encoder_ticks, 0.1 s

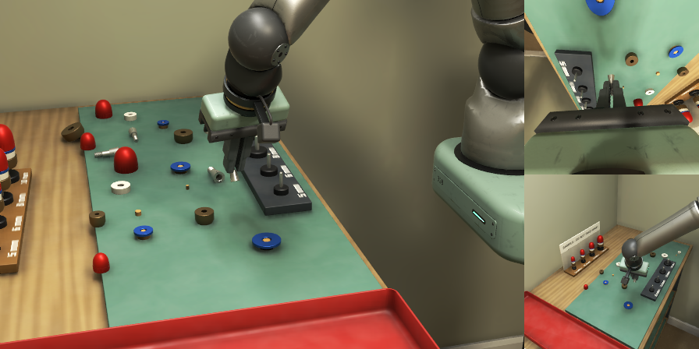R joints -29 26 -10 106 -25 55 115, 517 79 959, 7 -41 -91, 98 17 0, 5. Torso joints 496. Camera 738 1160 1435, -22 -89 -41, -97 24 -1
1721,2341,1929,3257,1768,2674,3352,5,496

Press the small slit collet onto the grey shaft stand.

1594,2340,1879,3336,1617,2742,3530,0,496
